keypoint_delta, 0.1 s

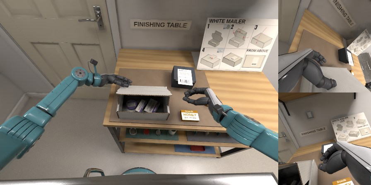R 203 451 303, -71 57 41, 49 -2 87, 9, tips 15 35 124, 21 59 125, 4 58 125. L -57 493 405, 94 17 -30, -13 -62 -77, 66, tips 18 -6 124, 22 -87 125, 4 -87 125. Base. Camera 1407, 0 81 58, 100 0 0

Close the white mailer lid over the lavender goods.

R500492512509518479496518467t500504500i500495500m500495500 L500501493501518503499497507t495501499i499501500m500500500 B500500500
